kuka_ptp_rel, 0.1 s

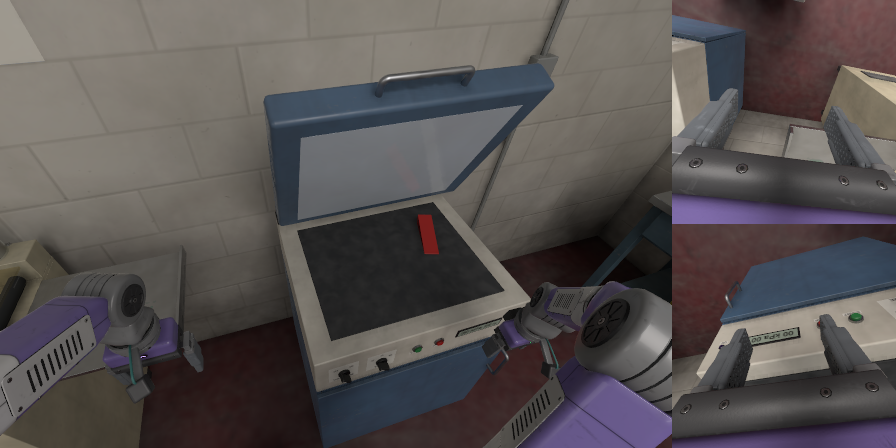R joints 49 11 -6 115 -8 31 -47, 272 -506 76, 15 -2 -99, 5 100 -2, 74. L joints -16 5 -8 116 -21 64 19, 362 192 228, 0 0 -100, 0 100 0, 94. Torso joints 213. Camera 49 -24 812, 69 -21 -69, -29 -96 0

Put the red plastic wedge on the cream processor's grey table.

R: PTP_REL {A1 -0.46, A2 1.55, A3 1.24, A4 -1.73, A5 2.11, A6 -1.78, A7 0.47}
L: PTP_REL {A1 0.58, A2 -1.32, A3 -0.51, A4 1.07, A5 -0.25, A6 -0.09, A7 -0.99}
